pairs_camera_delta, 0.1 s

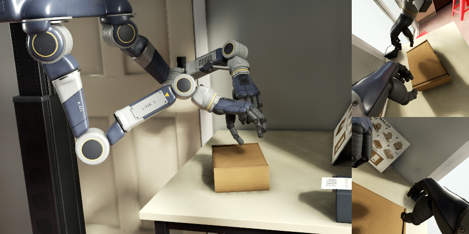R 214 52 1332, 43 89 12, 89 -40 -22, 43, tips 15 11 124, 21 69 125, 4 70 125, -13 71 121, -27 72 109. L 216 5 1524, 8 97 22, -14 -20 97, 28, tips 16 -27 123, 21 -69 125, 4 -72 125, -12 -73 122, -28 -75 109. Base. Camera 498, -7 -97 -21

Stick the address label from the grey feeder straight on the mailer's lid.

R: position x=+24 y=+10 z=-53 rotation rx=-1.4 ry=+3.9 rz=-5.5 grip=-9 thumb thumb_x=+0 thumb_y=+6 thumb_z=+0 index index_x=+0 index_y=-2 index_z=+0 middle middle_x=-1 middle_y=-1 middle_z=+0 little little_x=+0 little_y=+0 little_z=+0 | L: position x=+1 y=+0 z=+0 rotation rx=-0.3 ry=+0.2 rz=+0.3 grip=+8 thumb thumb_x=-1 thumb_y=+6 thumb_z=+1 index index_x=+0 index_y=-3 index_z=+0 middle middle_x=+0 middle_y=-1 middle_z=+1 ring ring_x=+0 ring_y=+0 ring_z=+0 little little_x=+0 little_y=+0 little_z=+0 | base forward=+0 left=+0 turn_left=+0.0
